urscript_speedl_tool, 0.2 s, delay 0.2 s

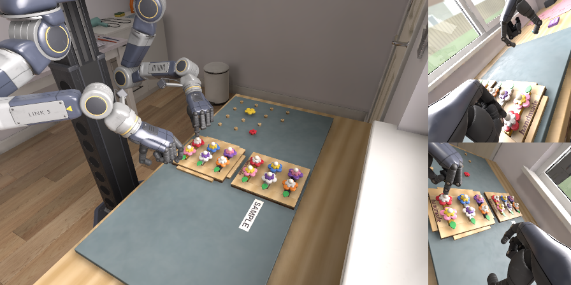R -153 487 570, 0 100 0, 99 0 11, 39, tips 15 9 115, 15 84 117, 6 43 74, -10 41 66, -22 39 60. L -72 537 777, 4 95 -30, -37 29 88, 0, tips 21 -45 81, 17 -47 124, 6 -43 74, -10 -41 66, -23 -39 60. Base. Camera 614, -2 60 80, 100 3 0

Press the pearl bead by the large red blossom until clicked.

speedl(in_tool([0.001, -0.001, -0.001, 0.00, 0.00, 0.00]), a=5) # right
rq_move(150) # right
set_thumb([0.000, 0.000, 0.000]) # right
set_index([0.000, 0.000, 0.000]) # right
set_middle([0.000, 0.000, 0.000]) # right
set_ring([0.000, 0.000, 0.000]) # right
set_little([0.000, 0.000, 0.000]) # right
speedl(in_tool([-0.002, 0.015, 0.042, 0.00, 0.00, 0.00]), a=5) # left
rq_move(255) # left
set_thumb([0.000, 0.000, 0.000]) # left
set_index([0.000, 0.000, 0.000]) # left
set_middle([0.000, 0.000, 0.000]) # left
set_ring([0.000, 0.000, 0.000]) # left
set_little([0.000, 0.000, 0.000]) # left
set_base([0.000, 0.000, 0.00])
